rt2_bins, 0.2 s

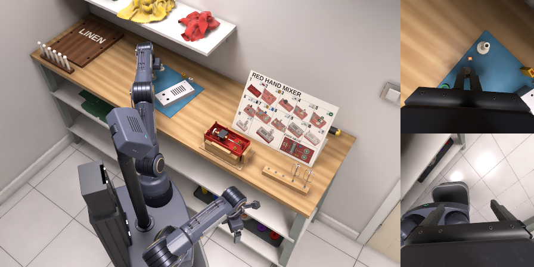R 295 -241 68, 0 0 -100, -1 -100 0, 110. L 203 729 45, 12 27 -95, 93 -38 0, 12. Base. Camera 17 -838 1484, 17 60 -79, 95 -30 -2

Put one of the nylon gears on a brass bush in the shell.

0 128 128 128 128 128 128 0 129 128 132 128 129 128 234 128 128 128
